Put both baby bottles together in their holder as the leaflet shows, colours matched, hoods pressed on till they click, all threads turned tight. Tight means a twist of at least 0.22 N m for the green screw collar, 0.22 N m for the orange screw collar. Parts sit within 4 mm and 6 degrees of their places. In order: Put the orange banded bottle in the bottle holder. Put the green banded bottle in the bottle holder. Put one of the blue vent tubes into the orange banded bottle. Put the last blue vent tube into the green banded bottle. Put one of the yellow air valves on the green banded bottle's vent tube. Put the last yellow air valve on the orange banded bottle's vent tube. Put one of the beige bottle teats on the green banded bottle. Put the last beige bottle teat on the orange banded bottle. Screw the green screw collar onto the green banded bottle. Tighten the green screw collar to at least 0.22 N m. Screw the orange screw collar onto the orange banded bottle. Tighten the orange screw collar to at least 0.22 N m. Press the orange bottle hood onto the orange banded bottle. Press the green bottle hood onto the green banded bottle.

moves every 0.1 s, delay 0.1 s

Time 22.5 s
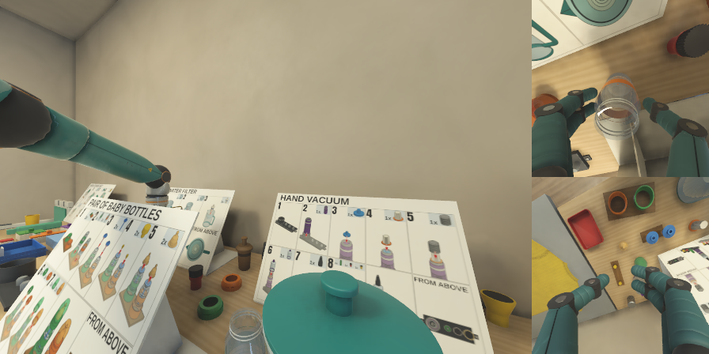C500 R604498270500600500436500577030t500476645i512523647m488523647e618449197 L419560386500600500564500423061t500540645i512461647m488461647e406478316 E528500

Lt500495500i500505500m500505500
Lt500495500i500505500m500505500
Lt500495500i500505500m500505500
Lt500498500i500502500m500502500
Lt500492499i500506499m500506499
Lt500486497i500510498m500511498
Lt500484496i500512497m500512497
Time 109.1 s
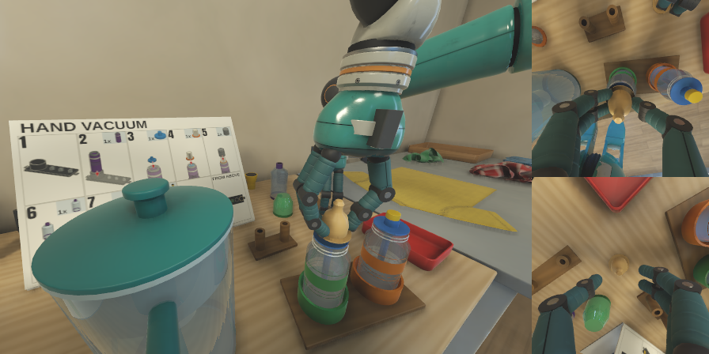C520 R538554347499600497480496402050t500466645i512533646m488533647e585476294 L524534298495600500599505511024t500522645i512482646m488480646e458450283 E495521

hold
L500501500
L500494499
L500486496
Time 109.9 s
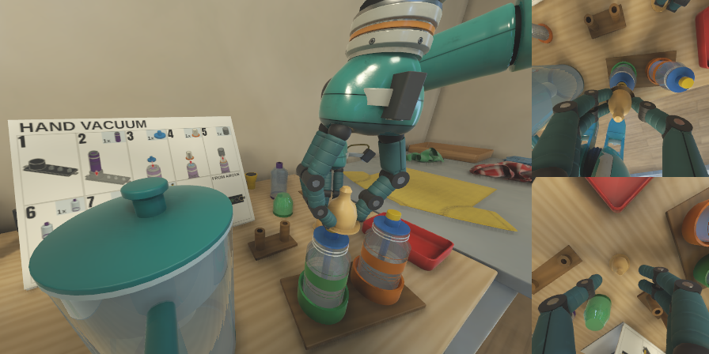C520 R538553347499600497480497402050t500466645i512533646m488533647e585475294 L524528294495600499599505511024t500522645i512481646m488480646e457446282 E495521

hold
hold
hold
L499502509
L498503517
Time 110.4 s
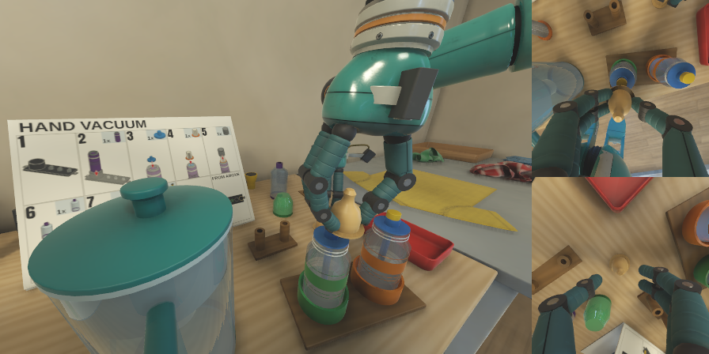C520 R538554347499600497480496402050t500466645i512533646m488533647e585475294 L524528294495600499599505511024t500522645i512481646m488480646e457445282 E495521

L499505513
L500507504
L500513500
L500518500
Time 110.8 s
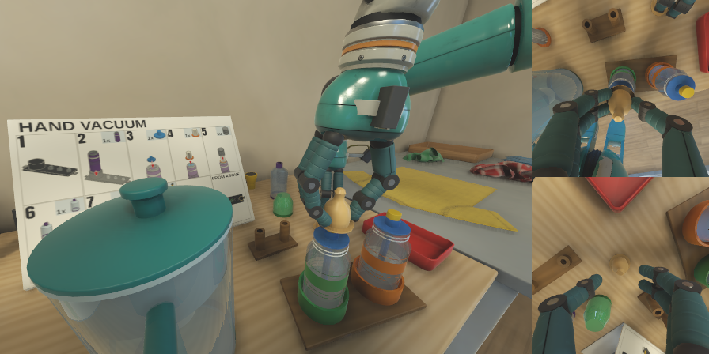C520 R538554347499600497480496402050t500466645i512533646m488533647e585475294 L523530298495600499599505511024t500522645i512481646m488480646e457448283 E495521

L500515500
L500508500
hold
hold
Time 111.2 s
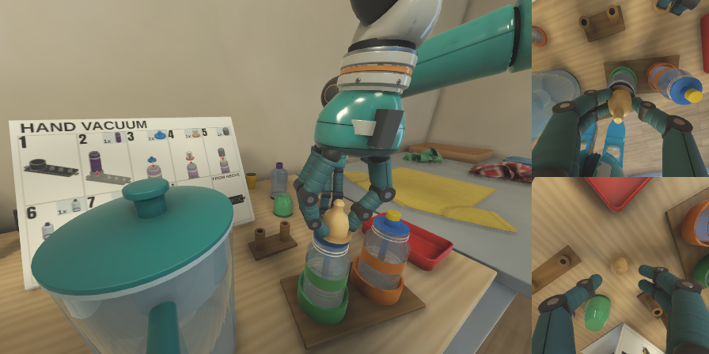C520 R538554347499600497480496402050t500466645i512533646m488533647e585476294 L524534298495600500599505511024t500522645i512481646m488480646e458450283 E495521

hold
hold
L499503500e500498500
L499498500
L499497501
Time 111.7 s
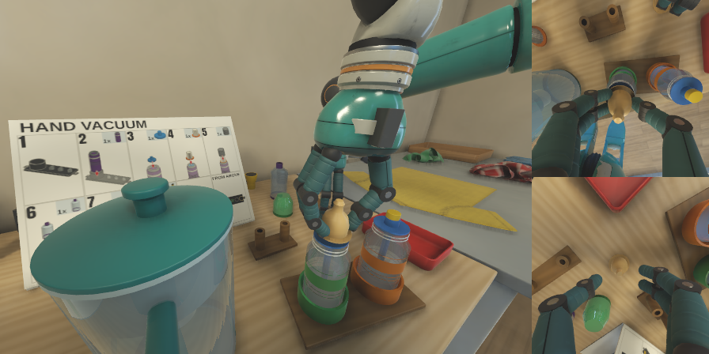C520 R538554347499600496480496402050t500466645i512533646m488533647e585476294 L523534298495600499599505511024t500522645i512481646m488480646e458449283 E495521

hold
L499499500
L499501500
L500504500
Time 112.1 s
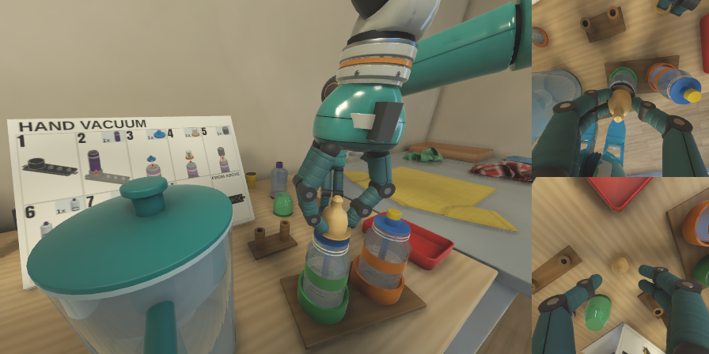C520 R538553347499600497480497402050t500466645i512533646m488533647e585475294 L523533298495600499599505511024t500522645i512481646m488480646e458448283 E495521

L500506500
L500506500
L500506500
L500504500
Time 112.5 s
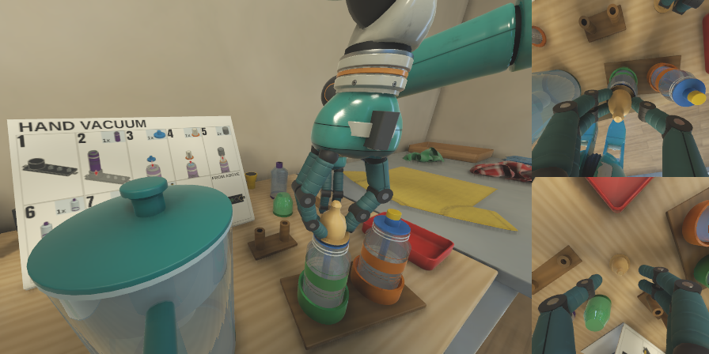C520 R538553347499600497480496402050t500466645i512533646m488533647e585475294 L523535298495600499599505511024t500522645i512481646m488480646e458450283 E495521

hold
hold
R500512501 Lt500497499i500503499m500503499
R499522502 Lt500501500i500501500m500501500
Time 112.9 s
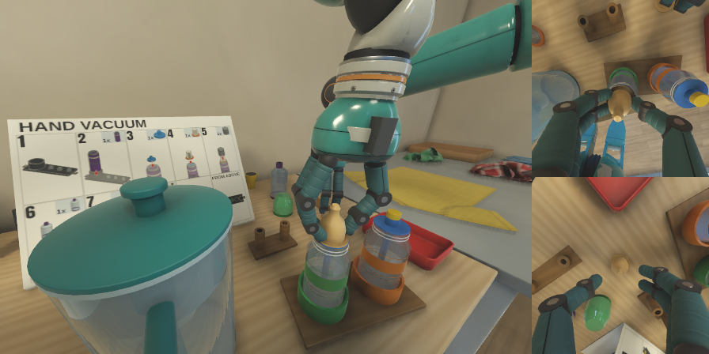C520 R538553347499600497480496402050t500466645i512533646m488533647e585475294 L523536298495600499599505511024t500522645i512481646m488480646e458450283 E495521

R499526501 Lt500502500i500498500m500498500
R500524501 L500499500t500503500i500497500m500497500
R501520501 L500489500t500503500i500496500m500496500
R500515500 L500476500t500508500i500490500m500491500
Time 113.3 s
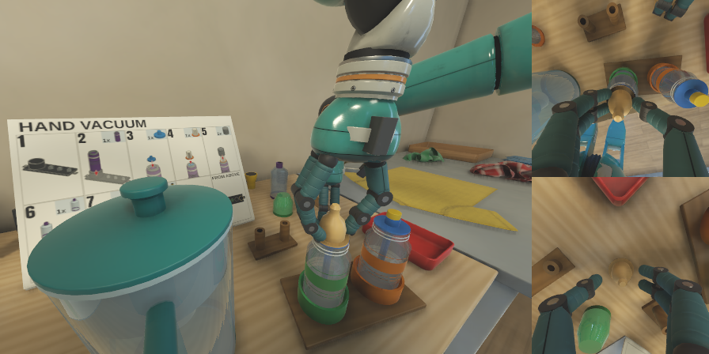C520 R538564347499600496480496402050t500466645i512533646m488533647e582481294 L523536298495600499599505511028t500525645i512480647m488479647e458450283 E495521

R500508500 L498462499500497500500t500515500i500483500m500484500
L494453499500494500500t500521500i500478500m500479500
L483451497500492500500t500515500m500483500
L470455495499490499500
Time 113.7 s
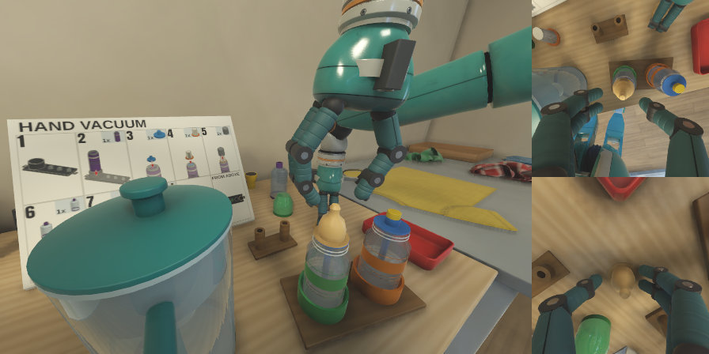C520 R538568347499600497480496402050t500466645i512533646m488533647e581484294 L522520298495600499599505515057t500539645i512464647m488464647e455441281 E495521

R499500500 L457465493499488499500
L448477492500488500500i500498500e450478487
L443488491500489500500e446484485
L441495491499489500500e445491483
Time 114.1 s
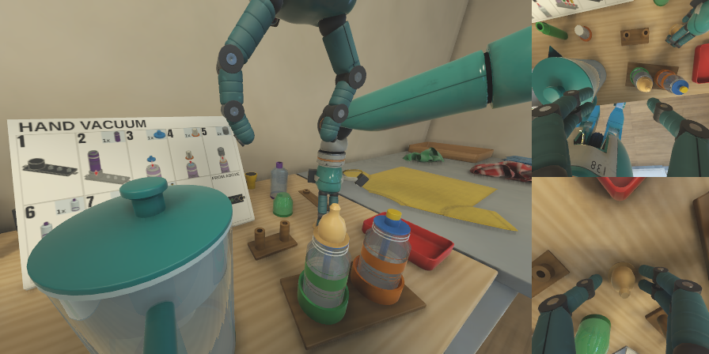C520 R538568347499600496480496402050t500466645i512533646m488533647e581484294 L504505296496600499595504531075t500547645i512455647m488454647e436430277 E495521

L440501491499489500500
L441503492500489500500
L442509492499488500500
L443513491499488500500
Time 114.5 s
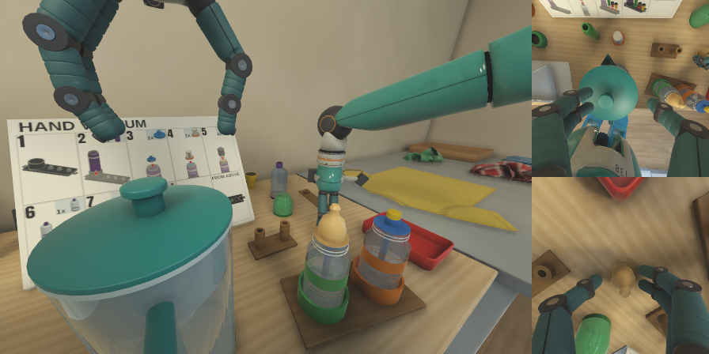C520 R538567347499600497480497402050t500466645i512533646m488533647e581484294 L481503292497600498589503545075t500547645i512454647m488454647e411428268 E495521

L444518491500489500500e456509471
L445522491500489500500e460511470
L447527492500489500500e464515471
L450531493500489500500
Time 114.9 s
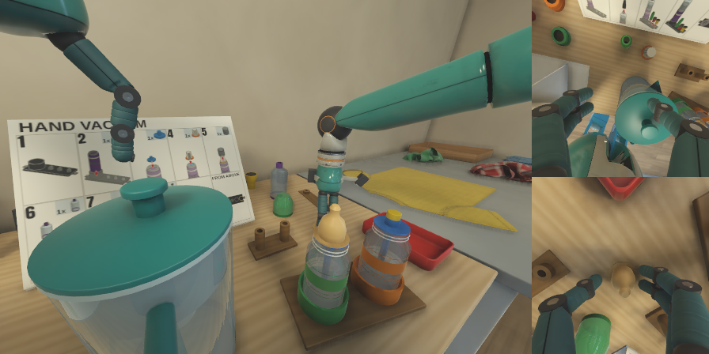C520 R538567347499600497480497402050t500466645i512533646m488533647e581484294 L453511288498600498579503562075t500547645i512454647m488454647e390432256 E495521

L452533493500489500500
L453537492500489500500
L454537493500489501500
L455537493500488500500
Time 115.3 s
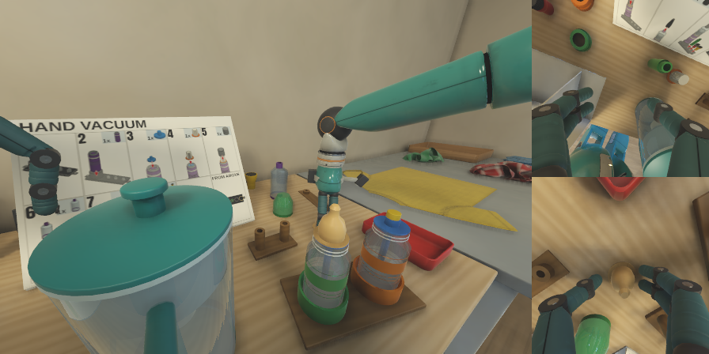C520 R538568347499600496480496402050t500466645i512533646m488533647e581484294 L431526285499600497567503574075t500547645i512454647m488454647e377441243 E495521

L455538494500488500500e486514479
L455537493501489500500e489511480
L457536493501490500500
L459533494500490500500
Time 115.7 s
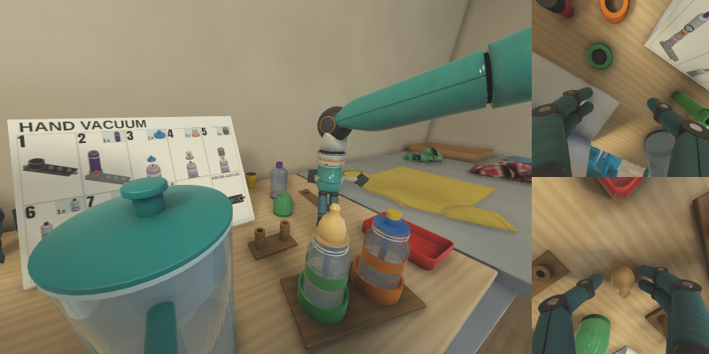C520 R538568347499600496480496402050t500466645i512533646m488533647e581484294 L411543282499600497552503585075t500547645i512454647m488454647e370448233 E495521

L466527495500492500500
L476520496501494501500
L488511498
L496503500500499500500
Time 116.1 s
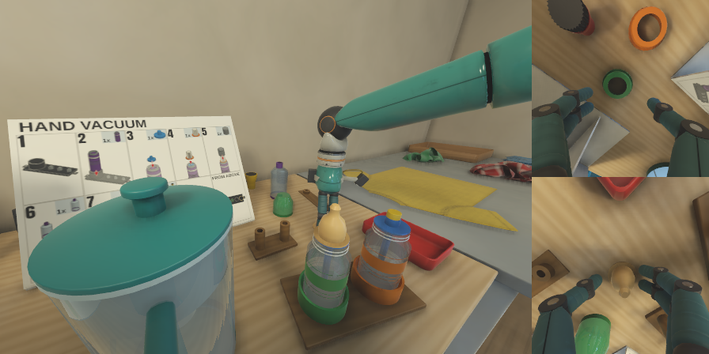C520 R538568347499600497480496402050t500466645i512533646m488533647e581484294 L397554280500600497542503591075t500547645i512454647m488454647e367452229 E495521

hold
hold
Rt500504500i500496500m500496500
Rt500505500m500495500
Rt500505500i500495500m500495500
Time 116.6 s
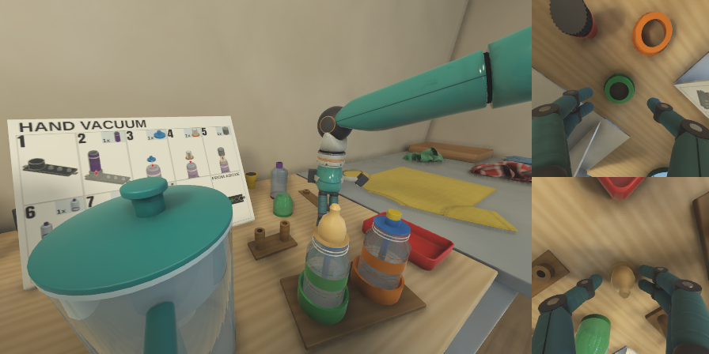C520 R538568347499600497480496402049t500466645i512532646m488533647e581484294 L395556280500600498540502591075t500547645i512454647m488454647e367452229 E495521

Rt500505500i500495500m500495500
Rt500505500i500495500m500495500
Rt500505500i500496500m500495500
Rt500505500i500496500m500495500
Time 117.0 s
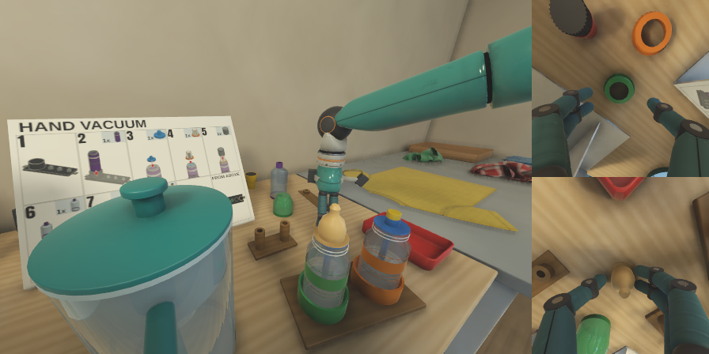C520 R538568347499600497480496402037t500473645i512527646m488526647e581484294 L395556280500600498540502591075t500547645i512454647m488454647e367452229 E495521

Rt500505500i500496500m500495500
Rt500505500i500496500m500495500
Rt500501500i500496500m500498500
Rt500499500i500496500m500500499
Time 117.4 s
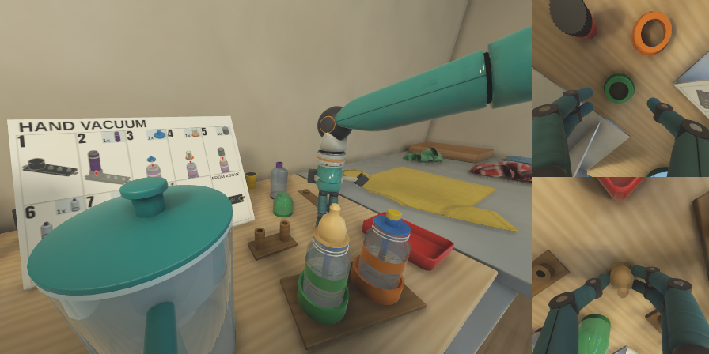C520 R538568347499600497480496402027t500478646i512522646m488522647e581484294 L395556280500600498540502591075t500547645i512454647m488454647e367452229 E495521

Rt500503499i500499500m500497499
Rt500508498i500498499m500495499
Rt500507498i500499499m500496499
Ri500498499
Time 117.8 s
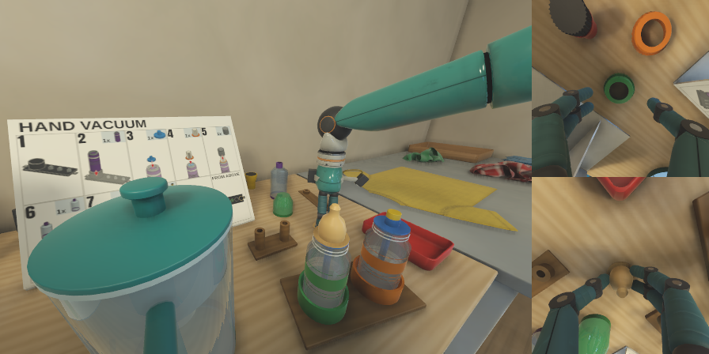C520 R538568347499600497480496402026t500478646i512521647m488521646e581484294 L395556280500600498540502591075t500547645i512454647m488454647e367452229 E495521

Ri500497499m500495499
hold
hold
R500489500
R500476498e506483501
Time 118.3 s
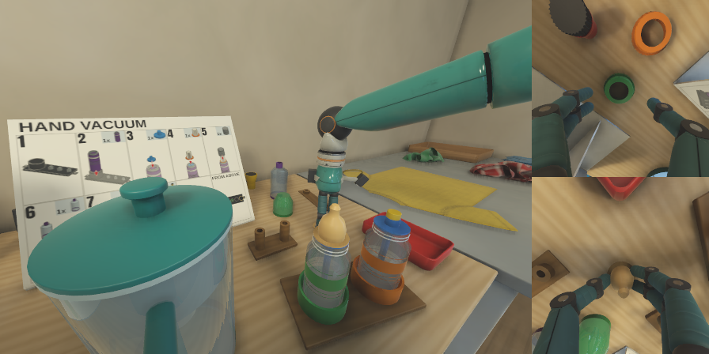C520 R538568347499600497480496402025t500479645i512521646m488521647e581484294 L395556280500600498541502591075t500547645i512454647m488454647e367452229 E495521

R501462494e512474500
R502453488i500496499e517471497
R503449478t500505498m500494498e524469493
R504449468t500506498e528468489
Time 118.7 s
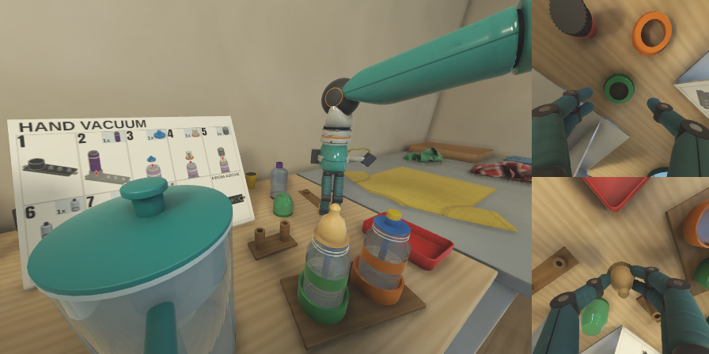C520 R538555345499600497480497402025t500479645i512521646m488521647e587474293 L395556280500600498540502591075t500547645i512454647m488454647e367452229 E495521

R505457457499500499500i500496499e530471486
R506463451e530474483
R506471447e529480481
R506477449e526483481
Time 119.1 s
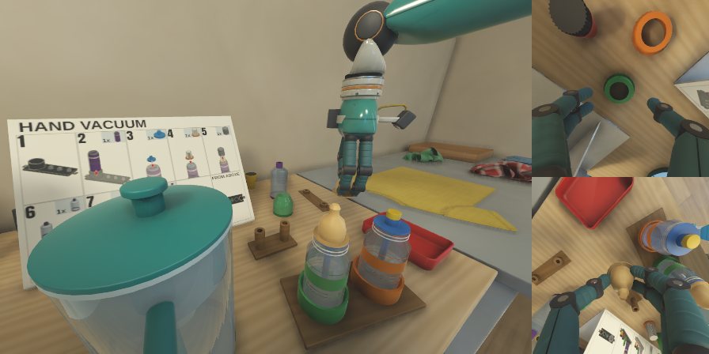C520 R540533327500600497480497402025t500479645i512521646m488521646e600461287 L395556280500600497541502591075t500547645i512454647m488454647e367452229 E495521

R505491458
R503502470
R502505484
L500500500
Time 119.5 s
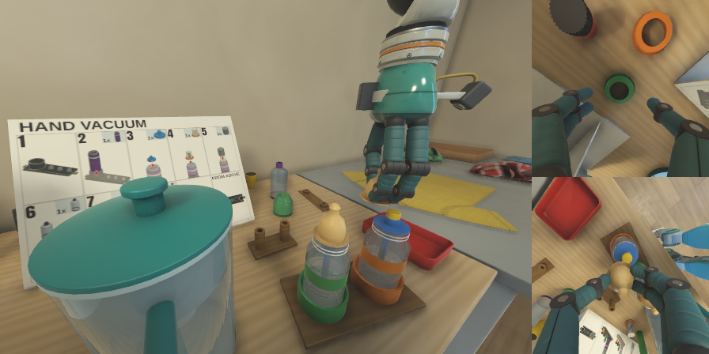C520 R542527309500600497480497402025t500479645i512521646m488521646e609456280 L395556280500600498540502591075t500547645i512454647m488454647e367452229 E495521

R500500500
hold
R501500500
R509501498499500500500
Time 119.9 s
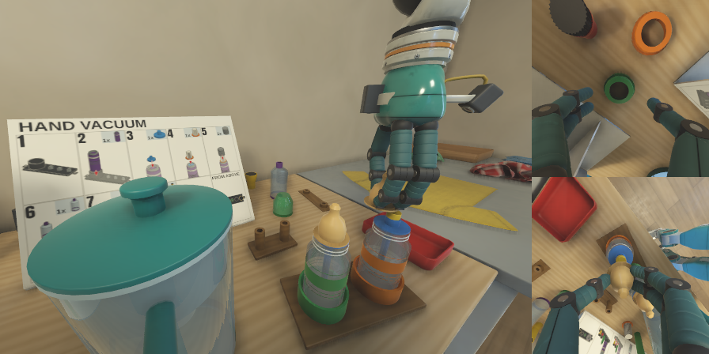C520 R542528307500600496480496402025t500479645i512521646m488521646e609457280 L395556280500600498541502591075t500547645i512454647m488454647e367452229 E495521

R516503496
R512505497
R504507499
R500513500
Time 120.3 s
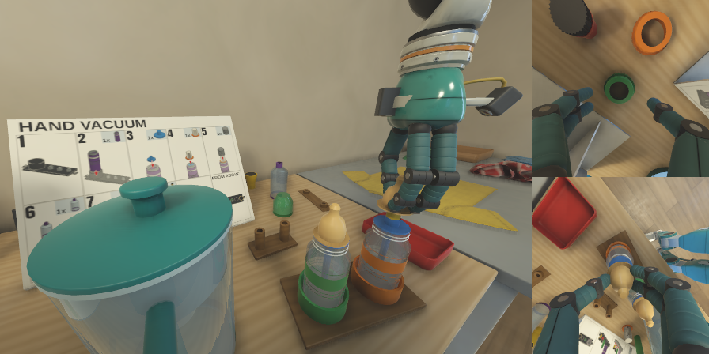C520 R546529306499600496480496402025t500479645i512521646m488521646e613457277 L395556280500600498540502591075t500547645i512454647m488454647e367452229 E495521

R499517500
R500514500
R501507500
R500502500
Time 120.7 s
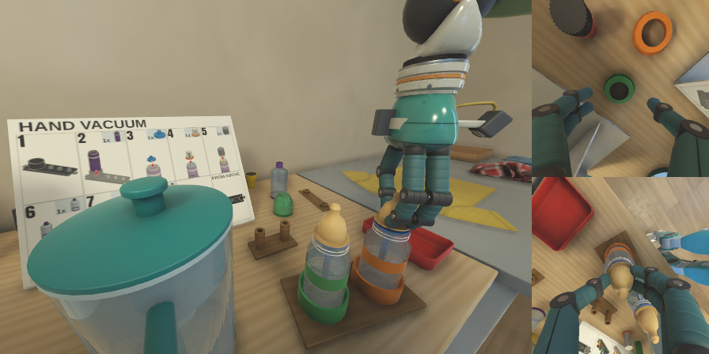C520 R547535306500600495480495402025t500479645i512521646m488521646e612460278 L395556280500600498540502591075t500547645i512454647m488454647e367452229 E495521

hold
R500501500
hold
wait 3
R500500500t500504499i500497499m500496499 L499509500
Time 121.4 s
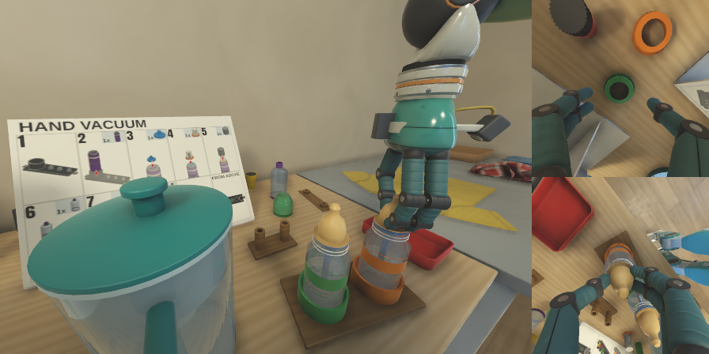C520 R547536306500600496480496402025t500479645i512521646m488521646e612460278 L395556280500600498540502591075t500547645i512454647m488454647e367452229 E495521

Rt500501500i500499500m500499500 L498519500
Rt500499500i500501500m500501500 L499522499
R500498500t500498500i500503500m500502500 L499520499
R500488500t500497500i500504500m500504500 L500517500
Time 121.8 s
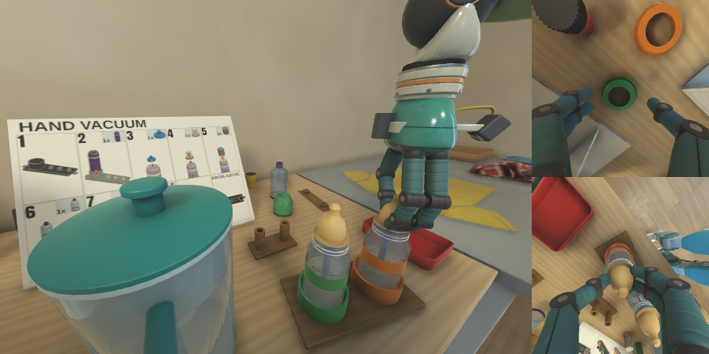C520 R547535306500600496480496402026t500478645i512521646m488522647e612460278 L395562280500600497540503591075t500547645i512454647m488454647e368455232 E495521

R502476500t500495500i500505500m500505500 L500512500e503503509
R513470497500504500500t500487500i500512500m500512500 L500506500
R527472494500510500500t500480500i500520500m500519500 L500502500
R544483491501515500500t500481500i500518500m500518500e529485464
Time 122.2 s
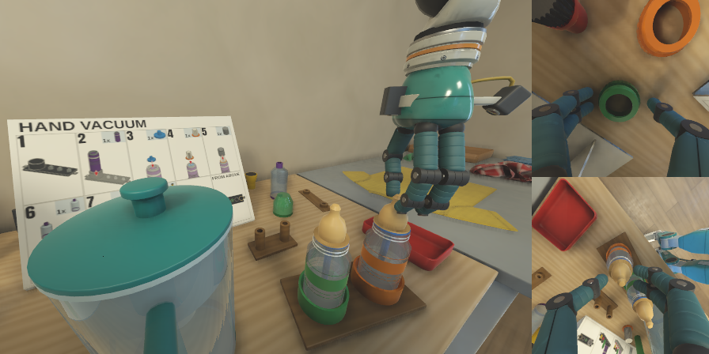C520 R549527306499600496478496403039t500472646i512528646m488527647e615456275 L395568280500600498540502591075t500547645i512454647m488454647e369457235 E495521

R555495491501517499500m500513500
R558505499501519499500
R557513510500519500500
R552518522501519500500 Lt500500501
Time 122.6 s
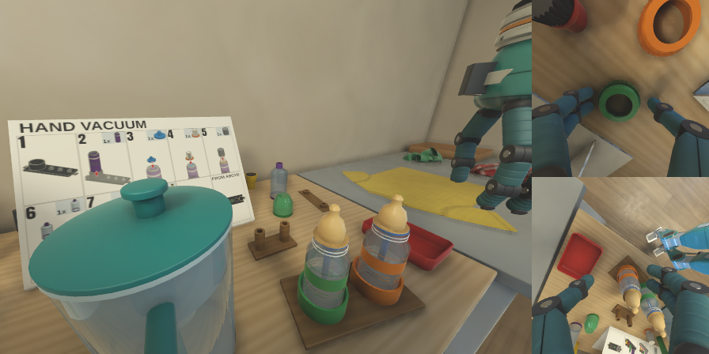C520 R568523303499600497457497410073t500454646i512544646m488544647e628452258 L395568280500600498540502592075t500547645i512454647m488454647e368457235 E495521

R547521530501519499500i500501500
R541523534501518499500
R534523535501517499500 Lt500501500
R526520530501514499500e494506513
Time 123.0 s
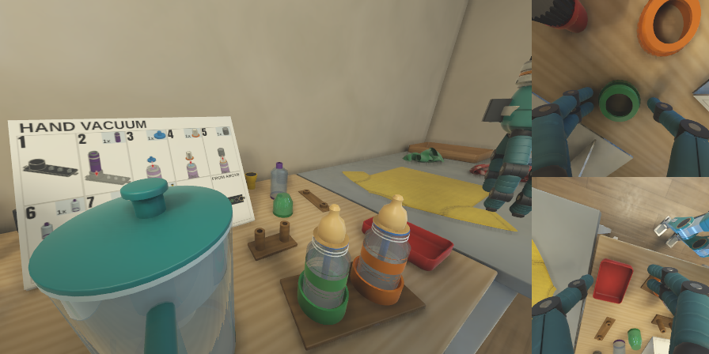C520 R590531313499600498433498426075t500453646i512545646m488546647e631455254 L395568280500600498540502592075t500547646i512454647m488454647e368457235 E495521

R519515523501510499500e494505512
R509507513501505499500
hold
R500499501
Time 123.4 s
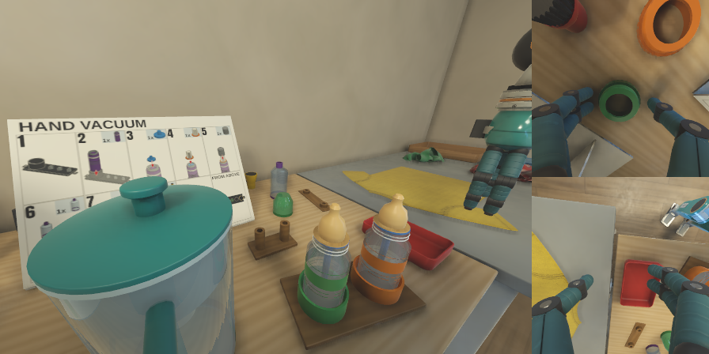C520 R601539324500600499420499440076t500453646i512546646m488546647e628458259 L395568280500600498540502591075t500547645i512454647m488454647e368456235 E495521

hold
Lt500497500i500504500m500504500
Lt500496500i500505500m500505500
Lm500505500
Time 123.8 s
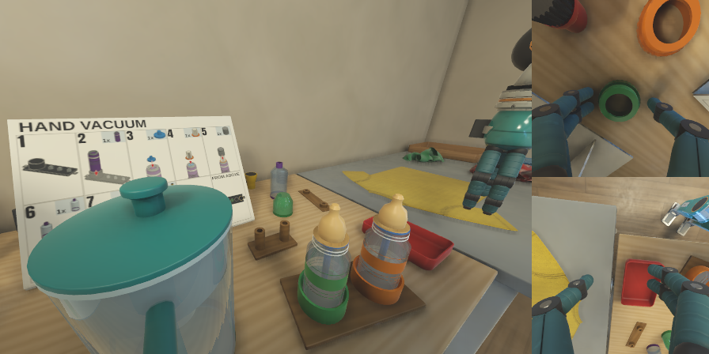C520 R602539324500600500420500440076t500453646i512546646m488546647e628458259 L395568280500600498540502591074t500547645i512456647m488456647e368457235 E495521

Lt500495500i500505500m500505500
Lt500495500i500505500m500505500
Lt500495500i500505500m500505500
Lt500495500i500505500m500505500
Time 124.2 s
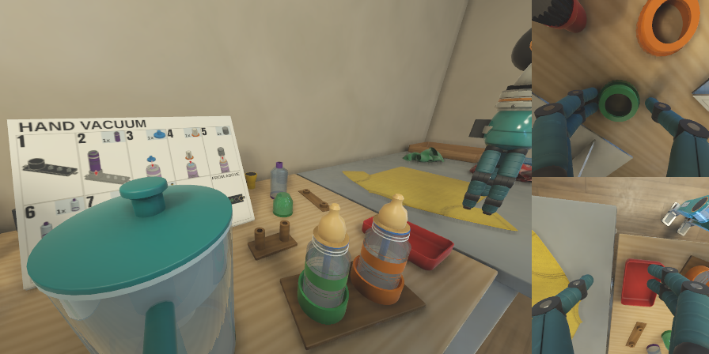C520 R602539324500600500420500440076t500453646i512546646m488546647e628458259 L395568280500600498540502591064t500543645i512461647m488461647e368457235 E495521

Lt500495500i500505500m500505500
Lt500495500i500505500m500505500
Lt500495500i500505500m500505500
Lt500495500i500505500m500505500
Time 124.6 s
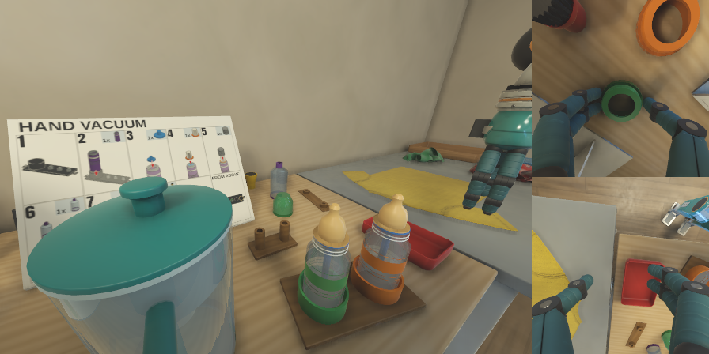C520 R602539324500600500420500440076t500453646i512546646m488546647e628458259 L395568280500600498540502591055t500540645i512467647m488467647e368457235 E495521

Lt500499500i500505500m500505500
Lt500492499i500505499m500505499
Lt500483497i500511497m500511497
Lt500475494i500516495m500516495
Lm500515496
Lt500475494i500516496m500516496
Lt500476495
hold
L500499500
L502491502500498500500
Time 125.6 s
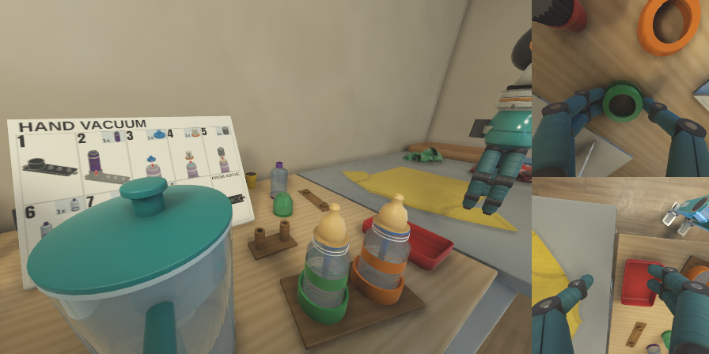C520 R602539324500600500420500440076t500453646i512546646m488546647e628458259 L395568280500600498540502591051t500538645i512470646m488470646e368457235 E495521

L507481507500495500500
R500500500 L518474516500489501500
L530472524500484500500
L538470531500482500500
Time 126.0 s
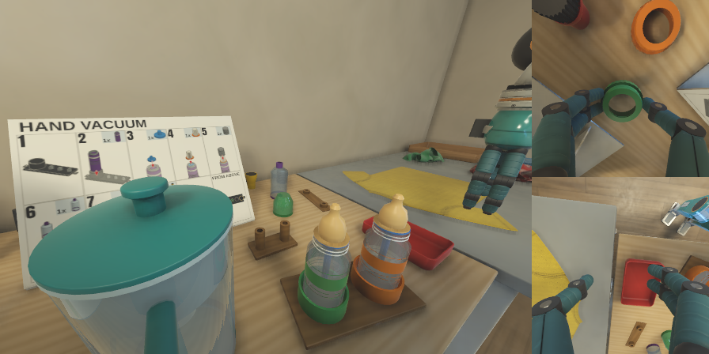C520 R601538325500600500420500440076t500453646i512546646m488546647e628458259 L398561283499600498532502595051t500538645i512470646m488470646e369454235 E495521

L541470534500480500500e519489533
L542470535501479500500
L542470535501479500500
L542469535500479500500
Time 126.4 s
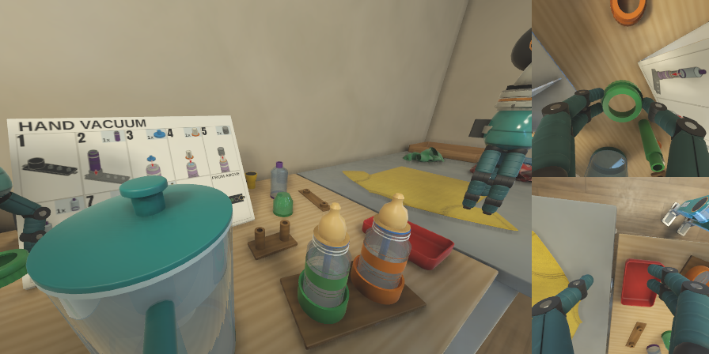C520 R601538324500600500420500440076t500453646i512546646m488546647e628458259 L416547297500600498503502600051t500538645i512470646m488470646e377450248 E495521

L542470535500479500500
L542470534501480500500
L543470534501480500500e536488529
L545470532500479500500e540487528
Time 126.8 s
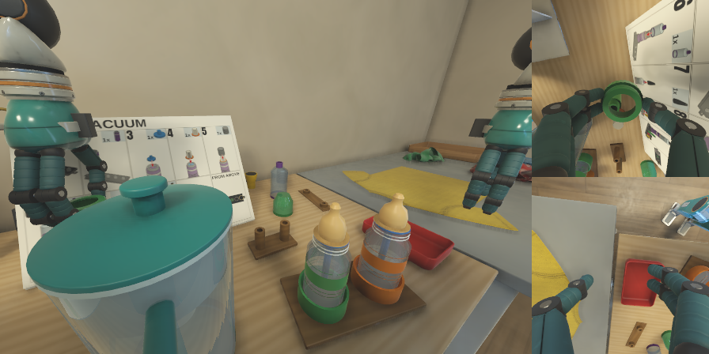C520 R601538325500600500420500440076t500453646i512546646m488546647e628458259 L433536311501600498475502597051t500538645i512470646m488470646e389446262 E495521

L547473528501479500500e541489525
L553481515501480500500e539491521
L557488500501480500500e538490517
L559496490501479500500e537491514
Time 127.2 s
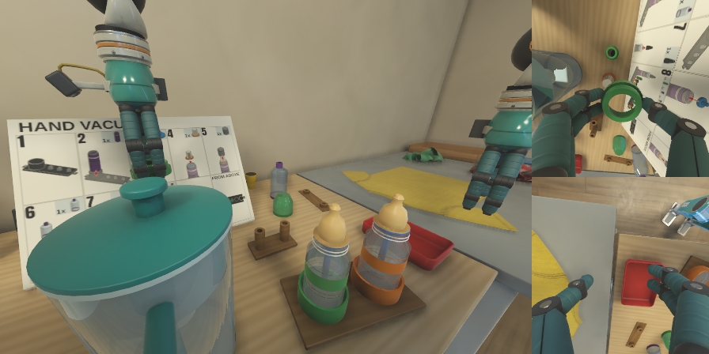C520 R602539324500600500420500440076t500453646i512546646m488546647e628458259 L457523323501600498443502582051t500538645i512470646m488470646e407441273 E495521

L560499484501479499500e538491511
L560500482501479499500
L560500482501479499500
L559501482501479500500
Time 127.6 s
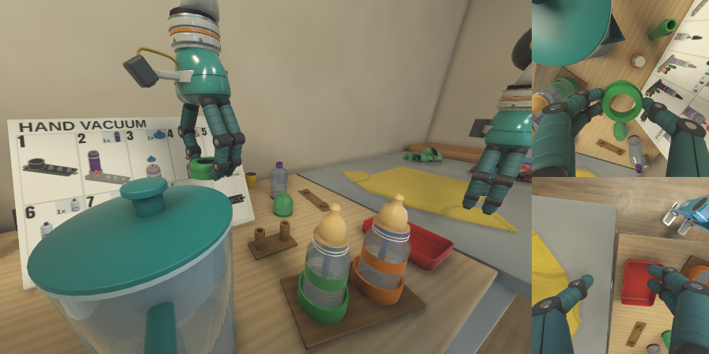C520 R602538325500600500420500440076t500453646i512546646m488546647e628458259 L483522317502600499420502560051t500538645i512470646m488470646e424437278 E495521

L559500483501479499500
L558500483501480499500
L554500484501481499500
L544500487500485499500
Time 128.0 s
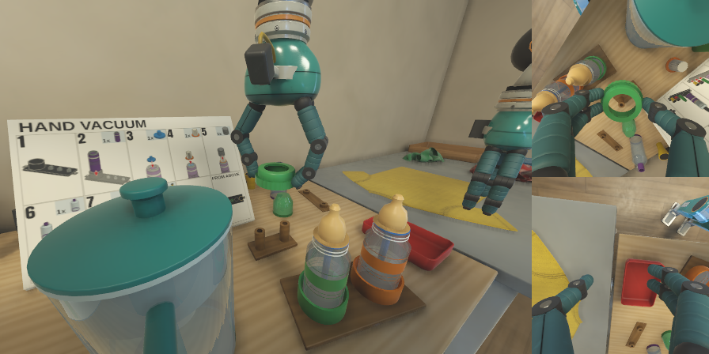C520 R601539324500600500420500440076t500453646i512546646m488546647e628458259 L509522309502600499405502533051t500538645i512470646m488470646e445435280 E495521

L532500491500489499500
L517500495500494499500
L506500498
hold
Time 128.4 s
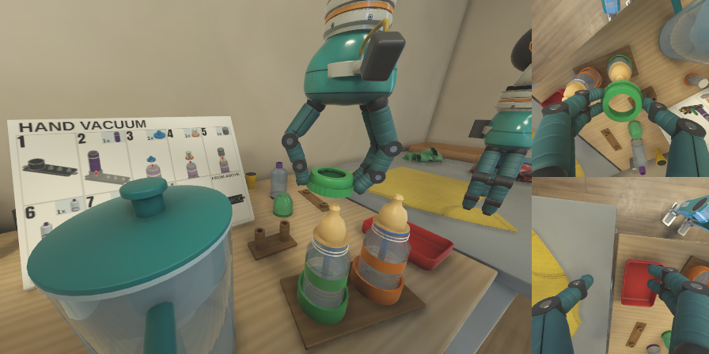C520 R601539324500600500420500440076t500453646i512546646m488546647e628458259 L524522304502600499401502516051t500538645i512470646m488470646e458436278 E495521

hold
L499508488
L499515477
L499518482
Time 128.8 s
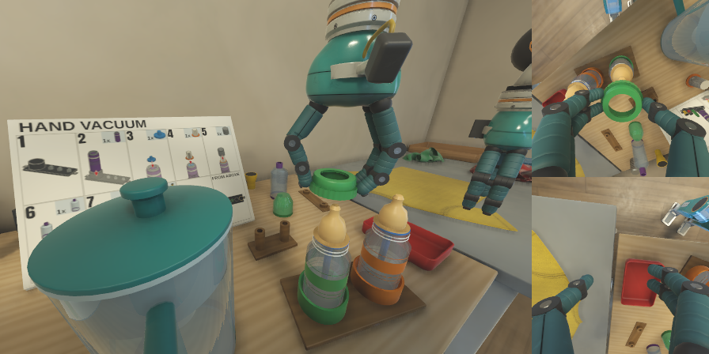C520 R601539324500600500420500440076t500453646i512546646m488546647e628458259 L524523302502600499401503516051t500538645i512470646m488470646e458435278 E495521

L500519494
L500521500
L500519501
L500512500
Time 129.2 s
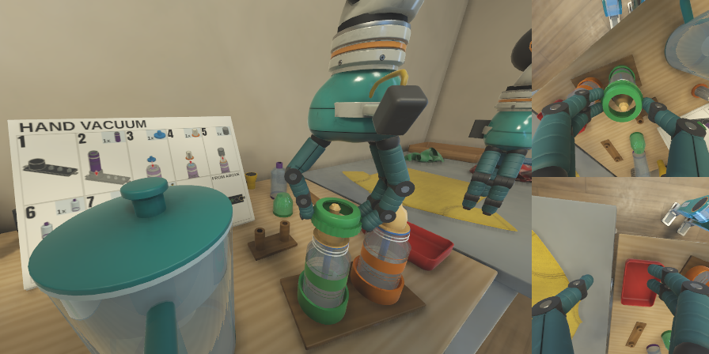C520 R602539324500600500420500440076t500453646i512546646m488546647e628458259 L524532298502600499401502516051t500538645i512470646m488470646e459438279 E495521

L500504500
hold
hold
hold
L500502500
